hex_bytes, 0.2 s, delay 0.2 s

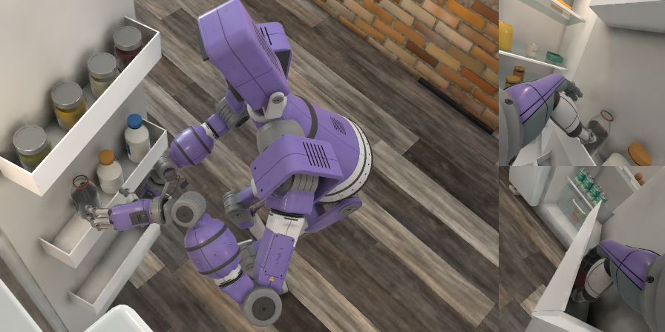R -208 1816 912, -12 99 6, -50 0 -86, 51, tips 15 14 124, 21 84 125, 4 78 125, -12 79 122. L -249 1266 673, -64 50 58, 73 17 67, 81, tips 15 2 124, 21 -95 125, 4 -95 125, -13 -95 122. Camera 2307, 7 85 53, 100 -8 0

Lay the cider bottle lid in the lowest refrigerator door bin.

7CB7FE6828008008007F2800800800800800800800800800800800800800800800800800800270800800800800800800800800800800800800
